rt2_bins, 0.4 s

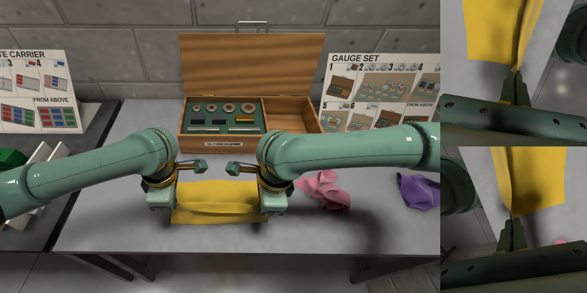R 348 -107 107, 0 1 -100, 100 -3 0, 2. L 360 121 101, -1 -1 -100, -100 0 1, 2. Base. Head 0 50. Camera 126 0 602, 64 0 -77, 0 -100 0

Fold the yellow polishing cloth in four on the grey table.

0 151 129 119 128 128 128 255 151 128 116 128 128 128 255 128 128 128 128 128
